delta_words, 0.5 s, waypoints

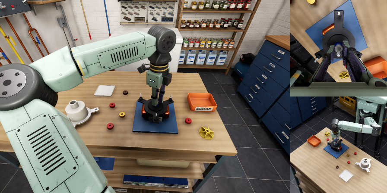R 47 370 412, 0 100 0, 54 0 84, 19. Base. Camera 474, 0 65 76, 100 0 0

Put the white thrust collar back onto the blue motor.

R down 1 tipaway 0 open 11 B500500500
